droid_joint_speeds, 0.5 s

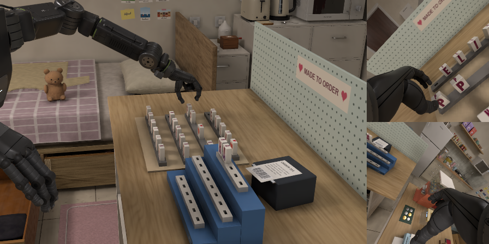R joints -61 76 88 126 86 -80 22, 379 -423 303, 0 0 -100, 100 0 0, 81, tips 13 -10 103, 18 89 104, 3 90 105, -11 90 102, -24 88 86. L joints 95 83 -123 78 70 -16 32, 518 593 80, 18 6 -98, -94 -27 -19, 36, tips 13 -15 104, 20 -63 105, 6 -64 105, -8 -34 55, -18 -33 50. Torso joints 767. Base. Camera 650 -930 627, -9 92 -38, 99 10 1

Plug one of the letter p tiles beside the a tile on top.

[0.00, 0.00, 0.00, 0.00, 0.00, 0.00, 0.00, 0.00, 0.000, 0.000, 0.000, 0.000, 0.000, 0.000, 0.000, 0.000, 0.000, 0.000, 0.000, 0.000, 0.000, 0.000, 0.000, -0.19, -0.09, -0.01, -0.10, -0.19, 0.17, 0.27, 0.71, 0.000, -0.012, 0.001, 0.000, 0.017, 0.000, 0.000, 0.014, 0.000, 0.000, 0.000, 0.000, 0.000, 0.000, 0.000, 0.000, 0.000, 0.000, 0.000]
